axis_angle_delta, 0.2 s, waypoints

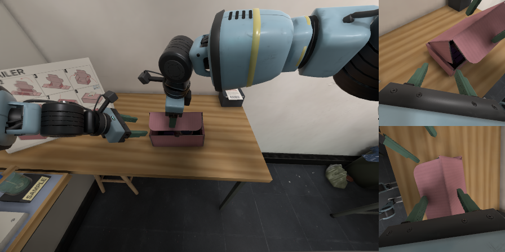R 557 53 166, 27 18 -95, 96 0 27, 72. L 548 186 117, 57 -46 -68, -75 -63 -20, 66. Base. Head -1 46. Camera 218 -1 457, 70 -1 -72, -1 -100 0

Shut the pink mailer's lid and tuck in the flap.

right position: 0.1 0.0 -0.1; rotation: 0.06 -0.98 0.17 0.2; gripper: 7.2
left position: 0.5 0.0 0.0; rotation: 0.47 0.47 -0.74 5.3
head: -0.1 0.0
